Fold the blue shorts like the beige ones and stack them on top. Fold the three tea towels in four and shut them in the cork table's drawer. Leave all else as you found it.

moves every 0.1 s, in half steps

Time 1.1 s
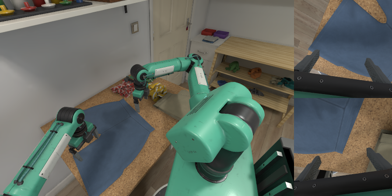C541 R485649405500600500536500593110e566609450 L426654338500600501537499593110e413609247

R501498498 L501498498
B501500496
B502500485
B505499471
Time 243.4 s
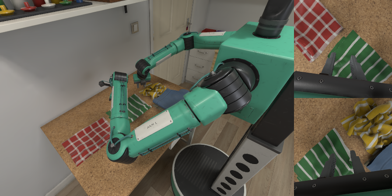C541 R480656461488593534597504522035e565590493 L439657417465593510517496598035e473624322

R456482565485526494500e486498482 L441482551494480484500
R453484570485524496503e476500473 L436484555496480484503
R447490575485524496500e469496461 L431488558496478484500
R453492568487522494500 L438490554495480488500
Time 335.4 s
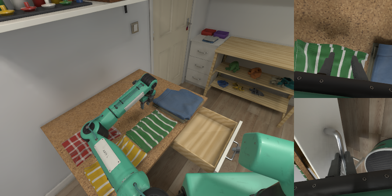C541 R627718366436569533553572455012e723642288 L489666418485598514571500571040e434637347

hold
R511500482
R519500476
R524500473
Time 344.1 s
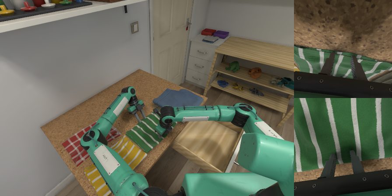C541 R514694381490599510570500572033e613640371 L483694411536587466568500573037e431649343

R504514499500500500503 L500506500
L502504499500500500497
hold
hold
L501504498
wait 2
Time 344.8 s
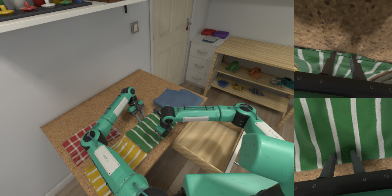C541 R514694381489599510570500572036e614640371 L483694411537586466568500573035e432649343

hold
R502516499501500498492 L501506498500500500493
hold
hold
hold
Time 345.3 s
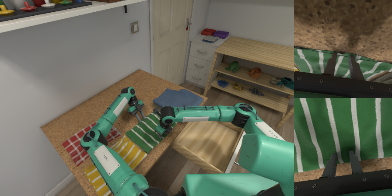C541 R514694380490599510570500572029e613640371 L483694411537586466568500573028e432649343

R504514499500500500494 L501506498499500502494
hold
R504516499499500498492 L501506498501500502493
R504516499499500498500
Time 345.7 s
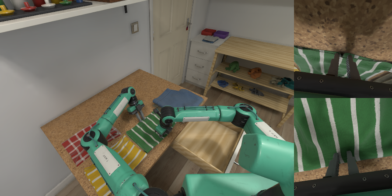C541 R514694380489599510570500572019e613640371 L483694411537587466568500573018e431649343

R504514499501500498492 L501506498500500500494
hold
R504514499500500500494 L501506498499500502493
R504514499500500500494 L501506498499500502493
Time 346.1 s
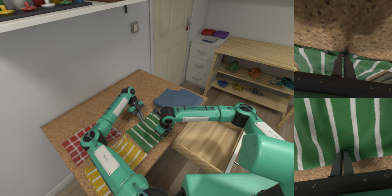C541 R514694380489599510570500572004e613640371 L483694411537586466568500573004e431649343

L500506500499500502495
hold
hold
hold
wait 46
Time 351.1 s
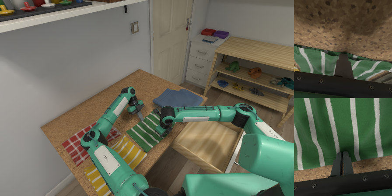C541 R514694380489599510570500572004e613640371 L483694411537586466568500573000e432649343

L502496499503500503500
L500484500505500505500
L500476500507500506500
L500476500507500506510
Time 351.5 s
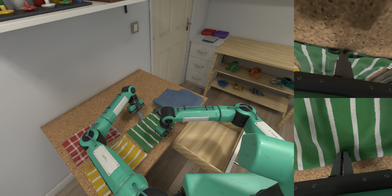C541 R514694380489599510570500572004e614640371 L483691411534589469568500573000e431648342

L500484500511500511509
L498488501516500517505
L497490503520502520500
L497490505519502522507
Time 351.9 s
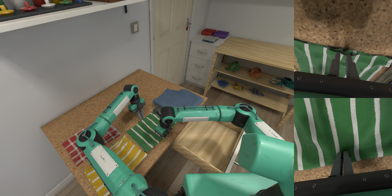C541 R514694380489599510570500572004e614640371 L482688412522595480569500573021e429645341

L497492505519500522500
L497492503520500520507
L497492503520502520500
L497494505519502522508
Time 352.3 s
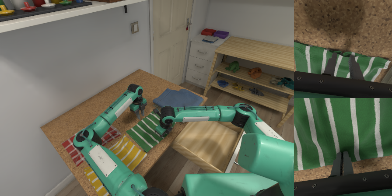C541 R514694380489599510570500572004e614640371 L481687413507600494569500572036e427642340

L497496505519502522500
L497496505518500519500
L499496504511500511500
L500498500
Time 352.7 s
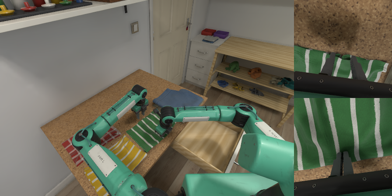C541 R514694380489599510570500572004e614640371 L481686414496600504570500572036e426641339

hold
hold
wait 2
L504500501
L503502503
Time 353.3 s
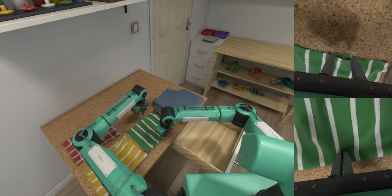C541 R514694380489599510570500572004e614640371 L481687414496600504570500572036e426641339

hold
L502500501
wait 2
L507506487495500495500e501498502
L514512479489500489504
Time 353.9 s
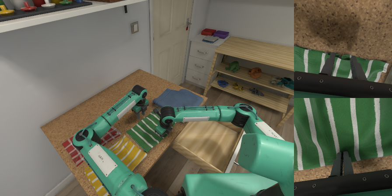C541 R514694380489599510570500572004e614640371 L481688413498600502570500572036e427641339

L514514479487500488500
L510516484487500488500
L506514491492500492500
L503514497
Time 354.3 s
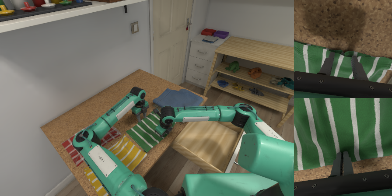C541 R514694380489599510570500572004e614640371 L483691410506600494570500572040e426643339

L502514499
L502514499
L502514501
L500514500
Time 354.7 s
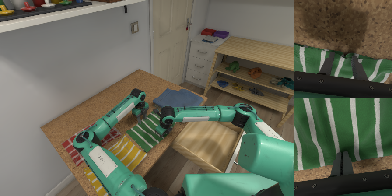C541 R514694380489599510570500572004e614640371 L483694410506600494570500572040e426644339

hold
hold
L501506498500500500490
L501506498500500500490
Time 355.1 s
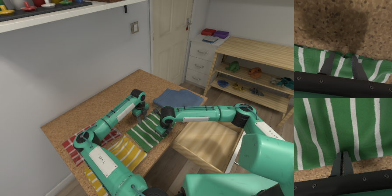C541 R514694380489599510570500572004e614640371 L483695410506600494570500572031e426644338

hold
hold
L502506501500500500494
hold
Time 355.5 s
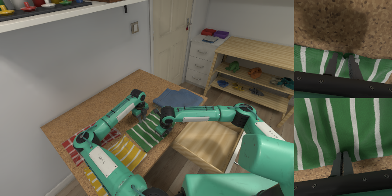C541 R514694380489599510570500572004e614640371 L483695410506600494570500572025e426644339

L502506499500500500492
hold
L502506501500500500493
hold
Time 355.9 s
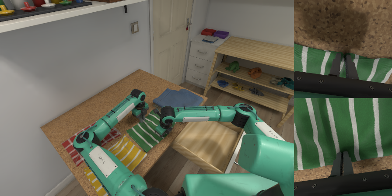C541 R514694380489599510570500572004e613640371 L483695410506600494570500572012e426644339

L502506499500500500494
L502506499500500500494
hold
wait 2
L502506499500500500490
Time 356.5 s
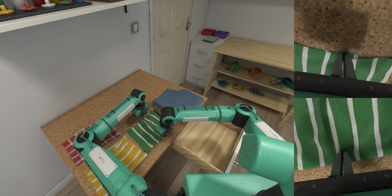C541 R514694380489599510570500572004e614640371 L483695410506600494570500572004e426644339

hold
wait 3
R504502501 L502492499
R504488501 L502478499
R502476499500500500495 L501468498
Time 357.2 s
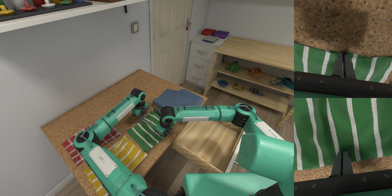C541 R514693381490599510570500572002e614640371 L483693410506600494570500572004e426644339

R503466497 L501464496
R503464497 L501464496
R502472499 L502474499
hold
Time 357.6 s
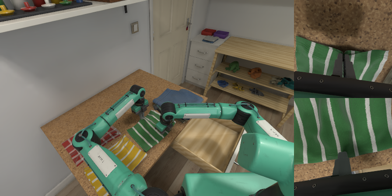C541 R514686381490599510570500572000e614637371 L483687410506600494570500572004e426642339

hold
hold
R502498499
R502498499500500500517
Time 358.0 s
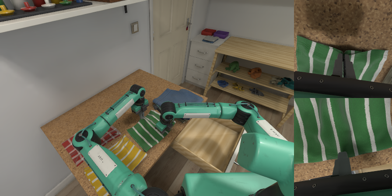C541 R515686381490599510570500572000e614637371 L483686410506600494570500572004e426642339

R503498497499500498500
R503498495497500497527
R503498495497500497500
R503498495497500497517
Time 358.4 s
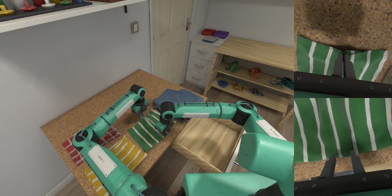C541 R515686380492599508570500572045e613637371 L483687410506600494570500572004e426642339

R503498495495500495500
R503498497495500495518
R503498497497500495500
R505498497497500497500
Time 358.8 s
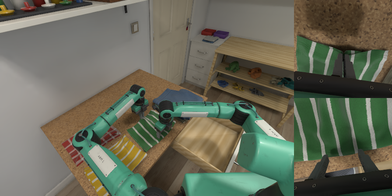C541 R515686380495600505570500572070e611636371 L483687410506600494570500572004e426642339

hold
R503498497
hold
hold
R503518503499504498500
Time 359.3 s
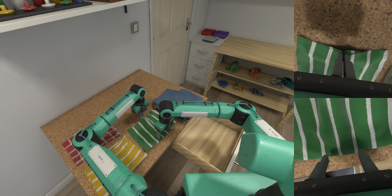C541 R515686379496600504570500572070e611636371 L483687410506600494570500572004e426642339

R503536505499506498500
R503538503499504498500
R502526501
R501516498
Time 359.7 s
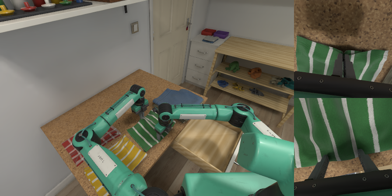C541 R516693380498600503572500570070e610640371 L483687410506600494570500572004e426642339

R501512496
R503510497
R503512497
hold
hold
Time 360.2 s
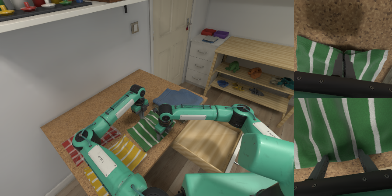C541 R516694380497600503572500570070e611641371 L483686410506600494570500572004e426642339

R503512497500500500490
hold
R502512499501500498500
hold
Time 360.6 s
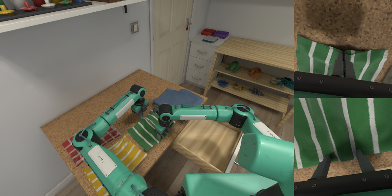C541 R516694380497600503572500570061e611641371 L483687410506600494570500572004e426642339

R502512499501500498490
hold
hold
hold
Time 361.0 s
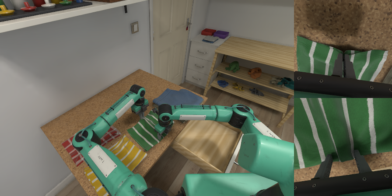C541 R515694380497600502572500570052e610641371 L483686410506600494570500572004e426642339

R504512499500500500490
hold
R504512501502500499497
hold
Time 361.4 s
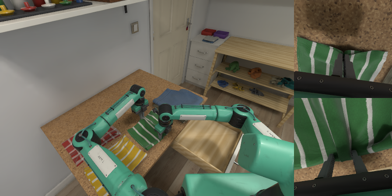C541 R515694380497600502572501570041e610641371 L483686410506600494570500572004e426642339

R504512499501500498490
hold
hold
hold
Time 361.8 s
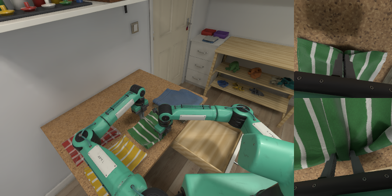C541 R515694380497600502572501570033e610641371 L483686410506600494570500572004e426642339

R506512502502500499490
hold
R506512502501500498497
hold
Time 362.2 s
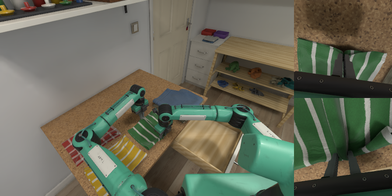C541 R515694380497600502572501570023e610641371 L483686410506600494570500572004e426642339

R506512502502500499490
hold
hold
hold
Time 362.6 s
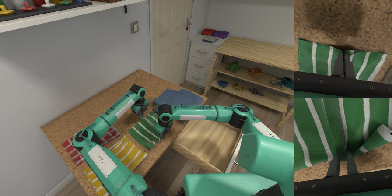C541 R515694380497600502572501570016e610641371 L483686410506600494570500572004e427642339

R508514502501500498492
R508514502501500498492
R508514502501500498494
R508514502502500499494
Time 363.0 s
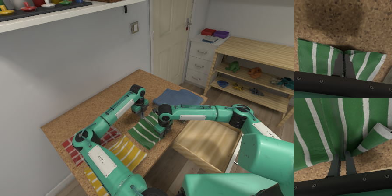C541 R515694380496600502572501570011e610641371 L483686410506600494570500572004e427642339

R508514502502500499494
hold
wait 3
R506502502501498496500 L502496499
R506490500 L502492499
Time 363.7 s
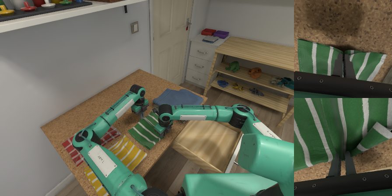C541 R515694380497600503572501570009e611641371 L484686410506600494570500572004e427642339

R503478497501500498495 L501488498501500502500
R502468494 L501486498
R502462494500498500500e498474501 L503484497
R501460496 L502482499502500501500
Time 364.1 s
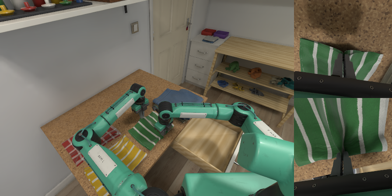C541 R515688380497600503571500570003e610637371 L484684410505600494570500572004e427641339

R502456499 L500478500503500503500
R503454497 L501472498
R503450497499500498500 L501464498503500503500
R501448496499498498500 L501458498503500503500
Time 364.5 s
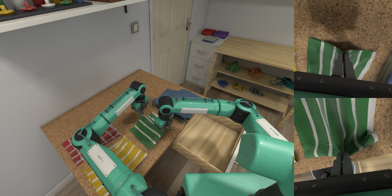C541 R515678380498600502571500570003e610632371 L484678410504600496570500571004e426639339

R501444496 L501450498503500503500
R503444497498500499500 L502442499503500503500
R503440497499500498500 L502434499503500505500
R503436497e488484497 L501430498e506454508
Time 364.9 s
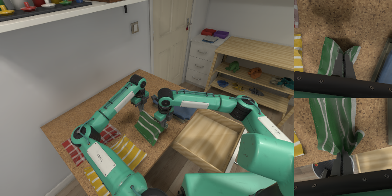C541 R515666379499600501570500571003e608626371 L484667410502600498570500571004e427634341

R503432497499498498500e491452494 L501424496503500503500e501436502
R503436497e496426491 L502424499e504430499
R501458496e498446491 L503450497501500502500e504458501
R503484497 Le505484503
